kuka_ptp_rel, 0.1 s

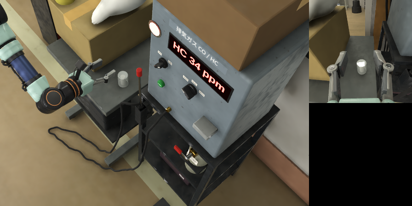R joints 85 6 52 77 -84 59, 249 -286 761, 96 11 -24, 11 -99 0, 54. Torso joints 315. Base. Camera -138 -921 1794, 36 35 -86, 76 -65 5

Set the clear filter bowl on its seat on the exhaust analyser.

SET_torso({t1 -9.3})
